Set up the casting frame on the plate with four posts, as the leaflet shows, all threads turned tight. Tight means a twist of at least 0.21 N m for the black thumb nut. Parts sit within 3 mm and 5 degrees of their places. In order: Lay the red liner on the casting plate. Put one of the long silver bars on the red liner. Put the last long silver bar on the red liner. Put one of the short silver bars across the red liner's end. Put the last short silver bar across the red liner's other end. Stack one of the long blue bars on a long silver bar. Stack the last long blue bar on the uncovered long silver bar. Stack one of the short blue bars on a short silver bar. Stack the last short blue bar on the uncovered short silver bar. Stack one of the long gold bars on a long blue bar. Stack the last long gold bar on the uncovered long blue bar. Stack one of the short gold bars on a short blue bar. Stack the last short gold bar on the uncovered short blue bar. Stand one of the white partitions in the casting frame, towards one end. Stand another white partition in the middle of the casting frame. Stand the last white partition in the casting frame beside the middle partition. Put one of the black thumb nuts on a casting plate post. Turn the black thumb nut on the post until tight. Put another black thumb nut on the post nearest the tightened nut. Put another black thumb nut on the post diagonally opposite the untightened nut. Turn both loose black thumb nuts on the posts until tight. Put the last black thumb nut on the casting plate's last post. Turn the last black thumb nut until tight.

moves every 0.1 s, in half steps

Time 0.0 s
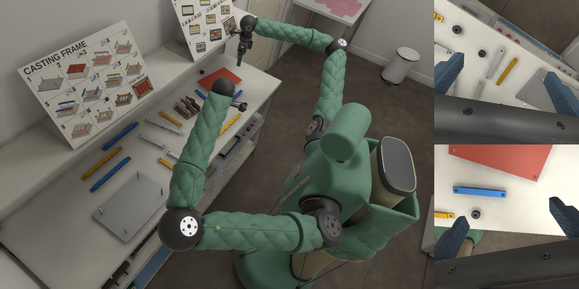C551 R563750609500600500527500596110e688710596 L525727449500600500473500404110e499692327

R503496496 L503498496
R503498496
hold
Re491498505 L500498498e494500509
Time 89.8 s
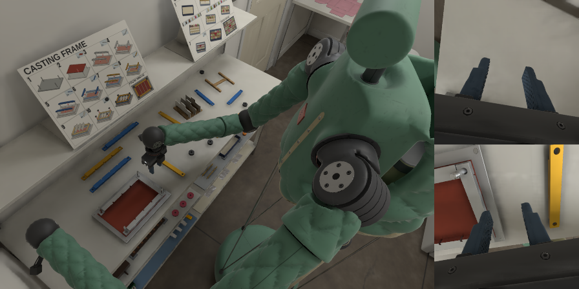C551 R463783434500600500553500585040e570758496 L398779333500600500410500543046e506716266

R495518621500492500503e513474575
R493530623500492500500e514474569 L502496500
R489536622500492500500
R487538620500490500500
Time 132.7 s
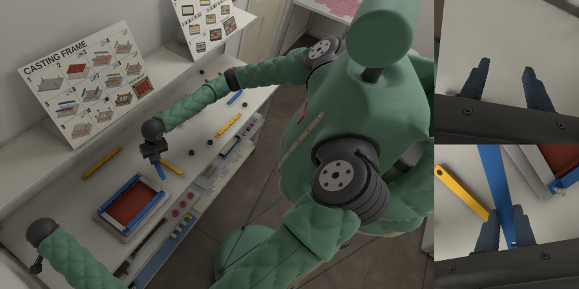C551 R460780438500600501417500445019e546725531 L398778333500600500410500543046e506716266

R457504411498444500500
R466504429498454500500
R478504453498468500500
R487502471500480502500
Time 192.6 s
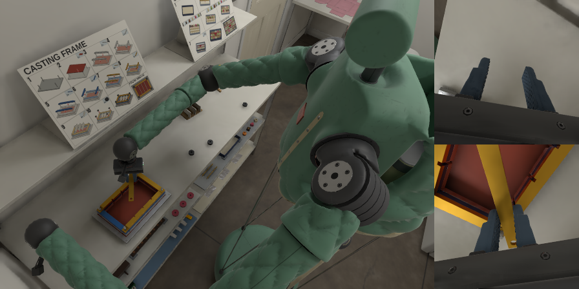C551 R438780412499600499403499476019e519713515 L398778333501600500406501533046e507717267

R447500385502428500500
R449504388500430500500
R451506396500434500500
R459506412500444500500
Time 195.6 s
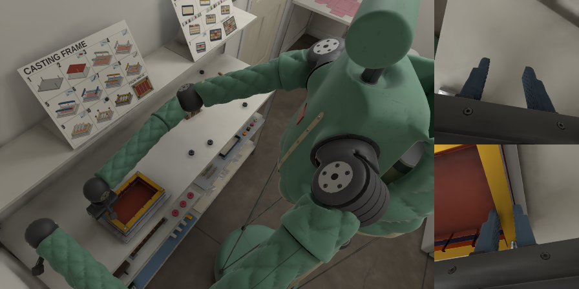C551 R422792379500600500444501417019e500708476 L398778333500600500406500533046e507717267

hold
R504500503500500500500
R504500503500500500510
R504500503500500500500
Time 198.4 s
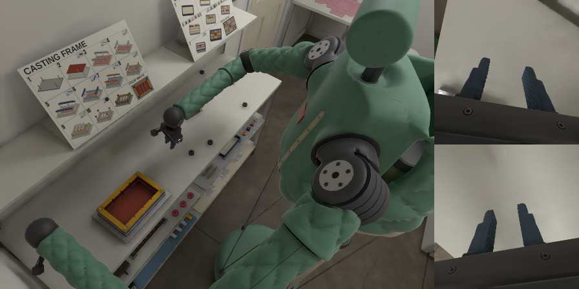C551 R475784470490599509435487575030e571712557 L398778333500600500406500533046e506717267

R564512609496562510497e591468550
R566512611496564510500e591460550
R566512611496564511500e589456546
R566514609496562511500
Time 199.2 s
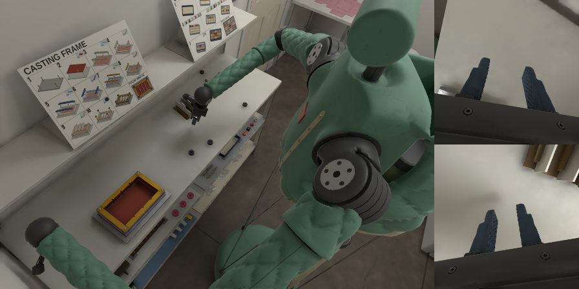C551 R504791521485598514531491595027e611689577 L398778333500600500406501533046e506717267

R561514602494558513500
R551512582496548511500
R541510568497540508500
R529506546497528506500
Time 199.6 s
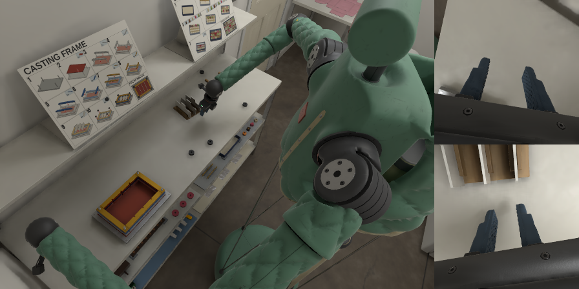C551 R515794540483597516564498577027e621676582 L398778333500600500406501533046e506717267

R518502525499516504500
R510500512
hold
R502496498500500500500
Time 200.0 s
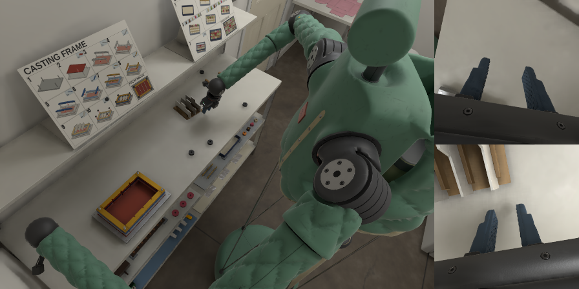C551 R518795544482597517570500572027e623673582 L398778333500600500406501533046e506717267

hold
hold
R496496499
R489496502500500500497
R478496510
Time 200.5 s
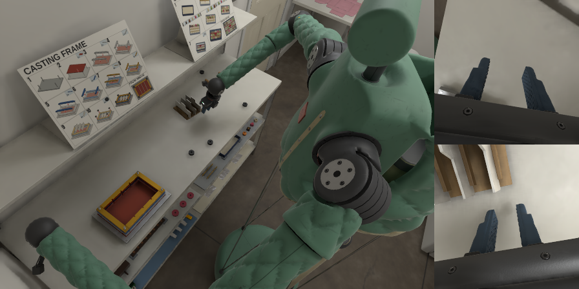C551 R516795545482597517570500572027e622674582 L398778333500600500406501533046e506717267

R470498519e481522495
R462498530e476520496
R459498538e479524494
R461500538
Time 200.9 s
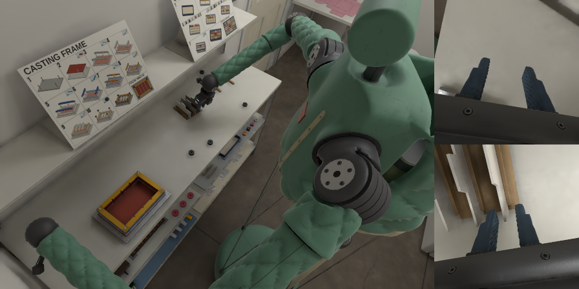C551 R509795550482597517570500572024e619676582 L398778333500600500406501533046e506717267

R464500534
R471496529
R480496519
R490496508
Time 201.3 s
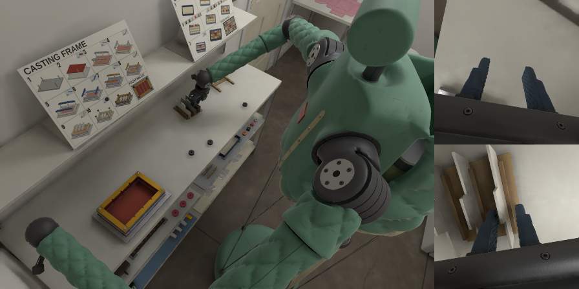C551 R502796558483597517570500572024e617679581 L398778333500600500406501533046e506717267

hold
hold
R503496496502500500476
hold
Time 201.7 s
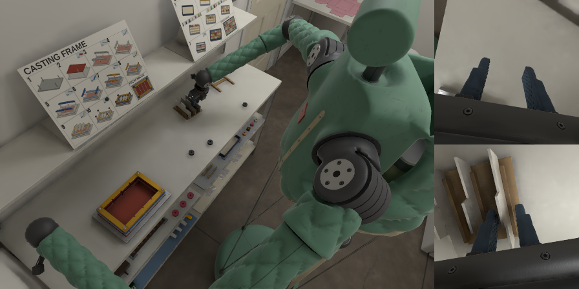C551 R501796558483597517570500572024e616679581 L398778333500600500406501533046e506717267

hold
hold
hold
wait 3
R501496496
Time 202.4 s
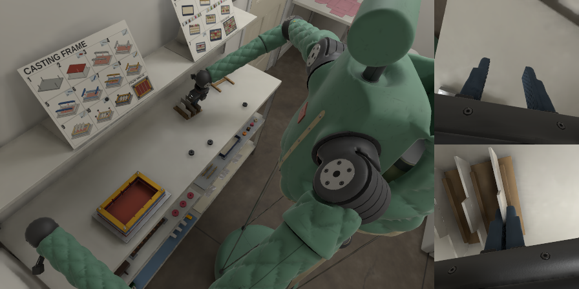C551 R501796558483597517570500572002e616679581 L398778333500600500406501533046e506717267

hold
hold
R503496496
hold
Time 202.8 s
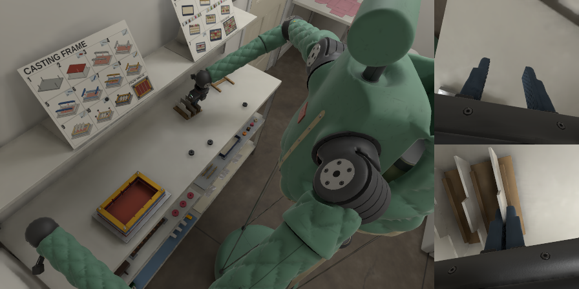C551 R501796558483597518570499572002e616680581 L398778333500600500406501533046e506717267

R502494498
R502488498
R500480498
R500476498
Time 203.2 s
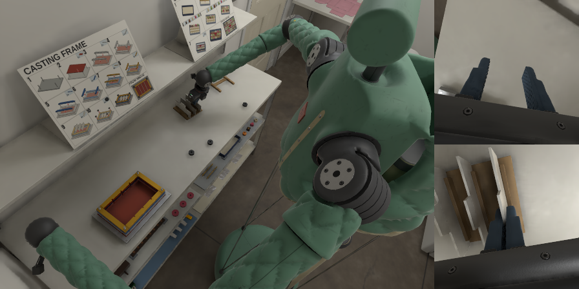C551 R501794558483597518570500572002e616678581 L398778333500600500406501533046e506717267

R502474498
R502478498
R505484497
R516482489498496498500
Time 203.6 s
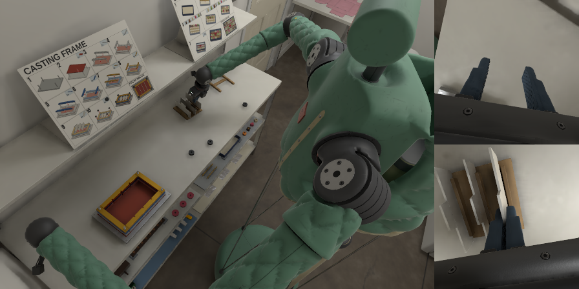C551 R501790557482597517570500572002e617676582 L398778333500600500406501533046e506717267

R531476475499490494500
R557474451500478486500
R579478429499466480500
R579482408498456475500
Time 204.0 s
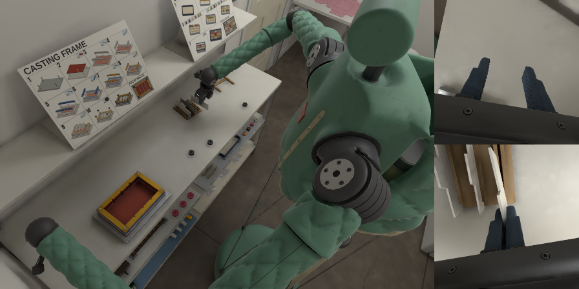C551 R512786548489598515557494582002e620669584 L398778333500600500406501533046e506717267

R569486392496448475500
R539488379494438477500
R508490373494430479500
R476490372491428480500
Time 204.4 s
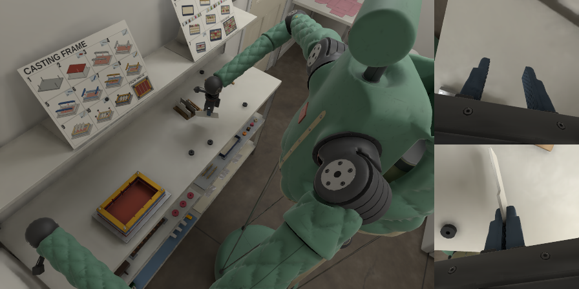C551 R521784524500600509514491599002e616676582 L398778333500600500406501533046e506717267

R455488374491428484500e423600464
R441488382490430488500
R435484383488428490500
R432482389487430492500
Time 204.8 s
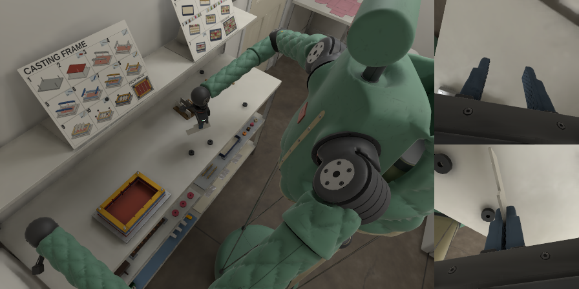C551 R509782498507600503461500592002e600695574 L397778333501600500406501533046e506717267

R430482388487430496500
R428482388487430496500
R429482392487432496500
R428482390486430498500
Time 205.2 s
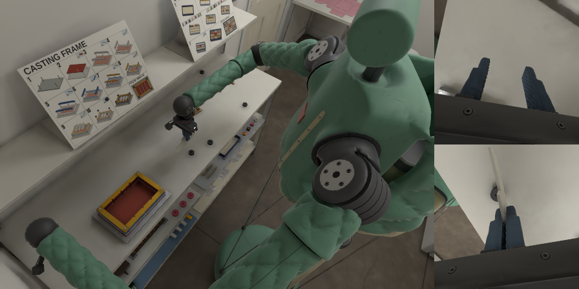C551 R493778474511599498420510559002e578708562 L398778333500600500406501533046e506717267

R427482392484430499500
R425482392484430499500e384524429
R427484392484430501500e383514425
R425484392482428501500e386512417
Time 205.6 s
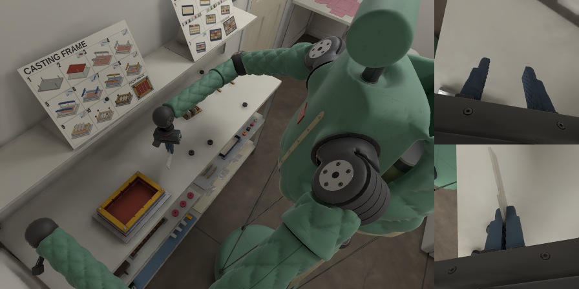C551 R476775450514599493401515507002e554714547 L398778333501600500406501533046e506717267

R429486394481428503500
R427488392481424505500
R427494394481422505500
R430504401481424505500
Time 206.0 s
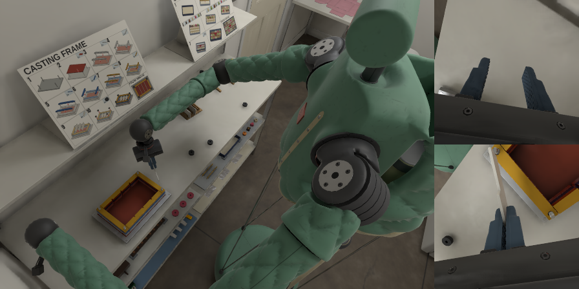C551 R462773429518598489410512458002e532714529 L398778333501600500406501533046e506717267

R435514406481428507500
R450524428485444505500
R469530454489464504500
R487526480493482503500
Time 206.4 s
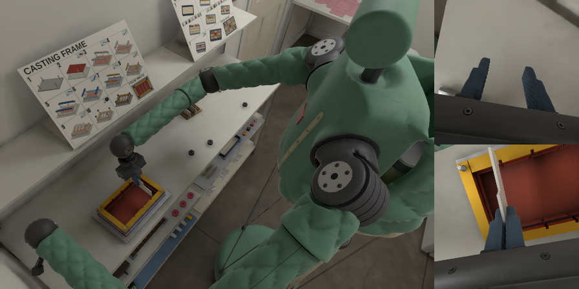C551 R448778411521597487440502420002e520715513 L397778333501600500406501533046e506717267

R498518498
R504508503500500502500
R504502503
hold
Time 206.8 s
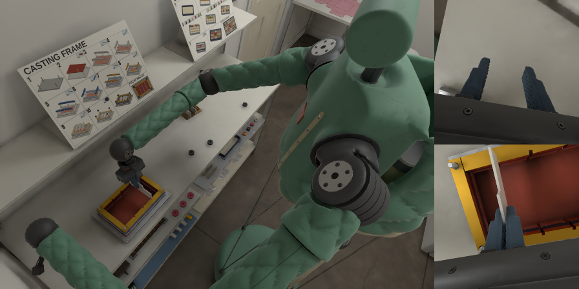C551 R447782409520597486444500417002e520716512 L398778333500600500406500533046e507717267

hold
hold
hold
R503496505
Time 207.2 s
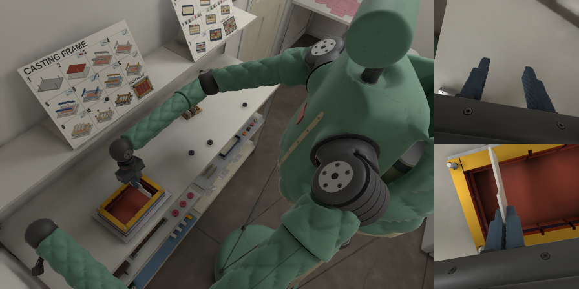C551 R447782409521597486444500417002e520716512 L398778333501600500406501533046e507717267

R503496507
hold
hold
R502498500
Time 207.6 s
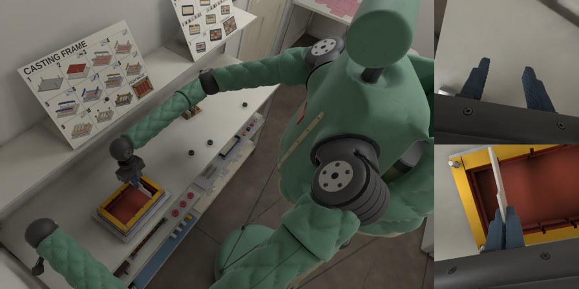C551 R447782410520597486444500417002e520715512 L398778333500600500406501533046e507717267

hold
R502498502500498500507
R502498502
R502502502500500500500
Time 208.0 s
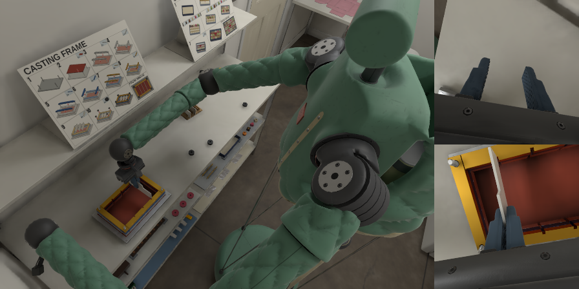C551 R447782410521597486444500417002e520715512 L398778333501600500406501533046e507717267

R502506502
R502512502
R502518502
R502524502
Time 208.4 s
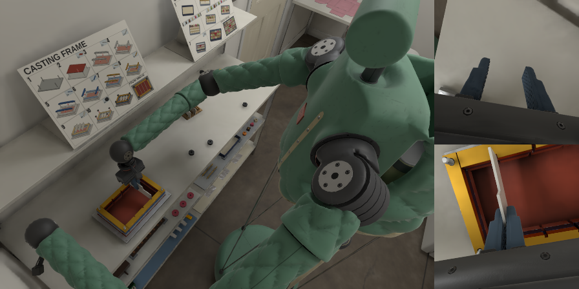C551 R447786410521597486444500417003e520716511 L398778333501600500406501533046e507717267

R502526502
R502526500
R502526500
R502524502
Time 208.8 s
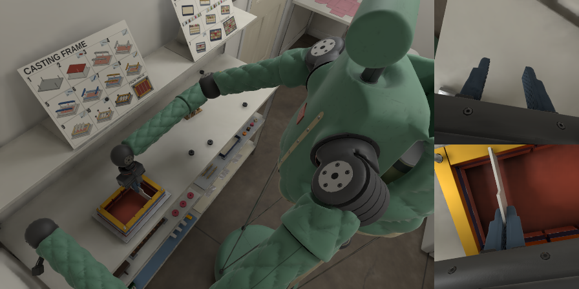C551 R447792410521597486444500417003e521719510 L398778333501600500406501533046e507717267

R502516502
R504508501
R504500501
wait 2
R504500503500500500510
R504500503500500500505
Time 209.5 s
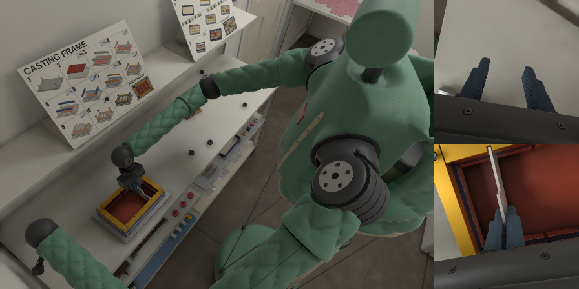C551 R447794410521597486444500417003e522719509 L398778333501600500406501533046e507717267

R504500501500500500507
hold
R502490500500500500512
R502478502
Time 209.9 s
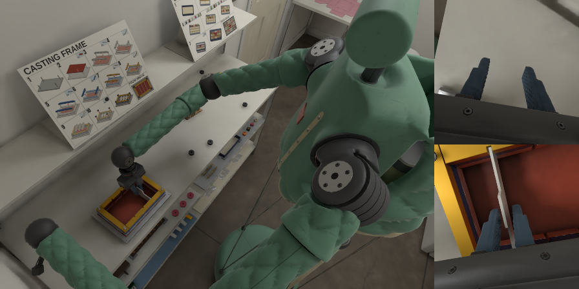C551 R447794410521597486444500417017e522719509 L398778333501600500406501533046e506717267

R503462505500502500507
R505450507500504500500
R511444520504512501504
R518444536508526499500
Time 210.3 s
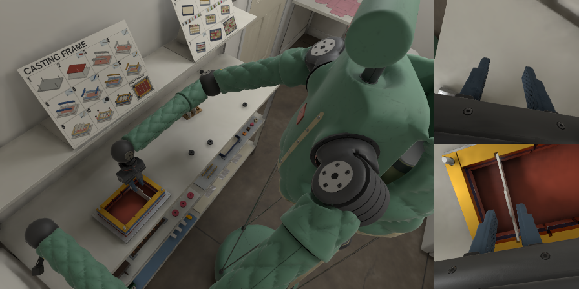C551 R448784412520597487440501420028e522717513 L398778333501600500406501533046e507717267

R529456558512540500500
R541474578514556500500
R550490598518572501500e559500571
R558504610520580501500
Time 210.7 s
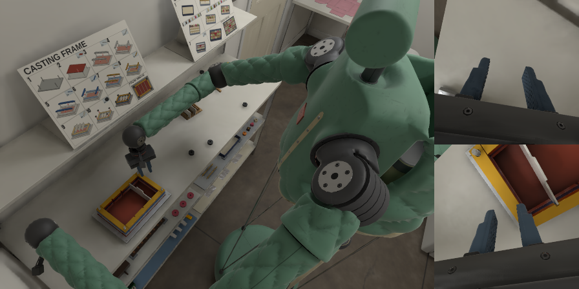C551 R455779428515598490413508451028e532716528 L398778333501600500406501533046e507717267

R559508616520584501500
R559512614518586503500
R558514612515586505500
R559516616515588507500
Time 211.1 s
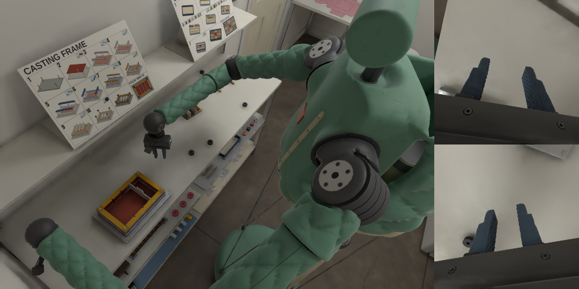C551 R468781452507600496401508514028e553716545 L398778333500600500406501533046e507717267

R559514616513586508500
R559514616510586510500
R559516616510588510500
R557516614508586512500
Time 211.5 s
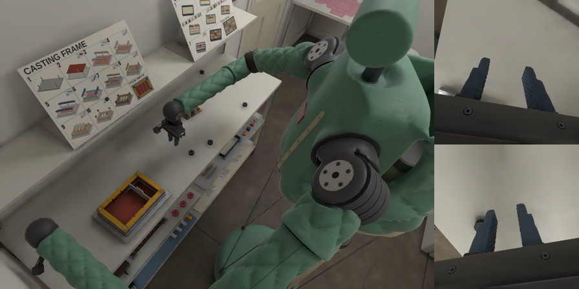C551 R479784475501600501425500566028e576713558 L398778333500600500406500533046e506717267

R558514612506586513500
R557514614505586515500
R559516616505588517500e588460540
R559516614503588519500
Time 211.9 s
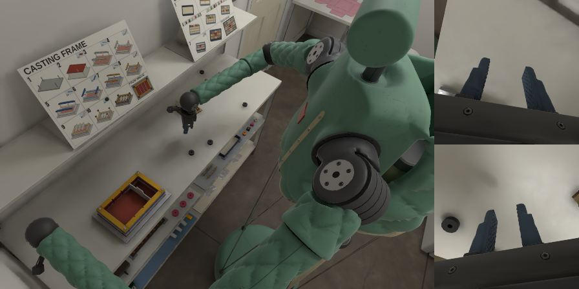C551 R493789503492599509489491599028e598705568 L398778333500600500406501533046e506717267

R558516612501584518497
R556518607499582520497
R550516598497574520497
R541512578497560516500
